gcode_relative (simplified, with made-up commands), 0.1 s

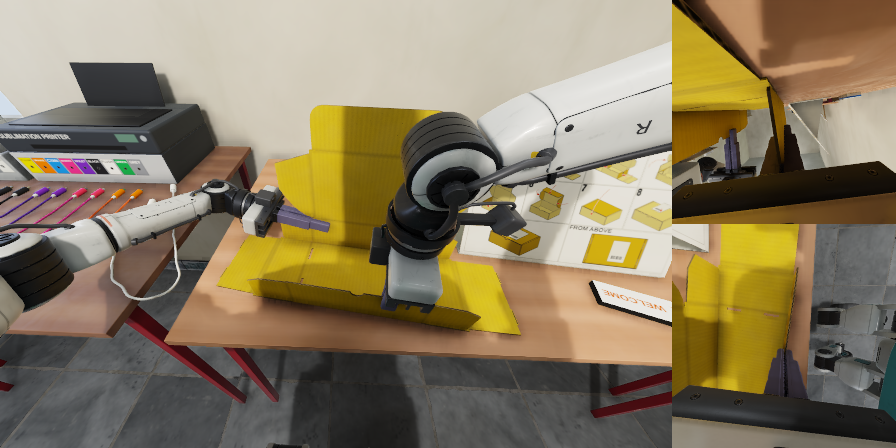R 345 -77 73, 9 0 -100, -99 13 -9, 2. L 533 44 67, -13 -98 -18, 99 -14 0, 3. Base. Camera 153 3 415, 74 3 -67, 4 -100 0

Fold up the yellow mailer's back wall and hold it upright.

T1 G91 G1 X-1.3 Y0.1 Z-0.3 A-0.4 B-1.9 C0.0 S40.4
T2 G91 G1 X0.0 Y0.0 Z0.0 A0.0 B0.0 C0.0 S0.0
